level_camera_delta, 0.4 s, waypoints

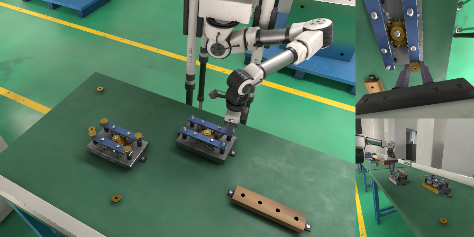R 190 795 693, 0 100 0, 32 0 95, 27. Base. Camera 887, -1 73 69, 100 1 0

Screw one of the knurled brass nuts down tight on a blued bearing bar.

R500500500499603500473 B500500500
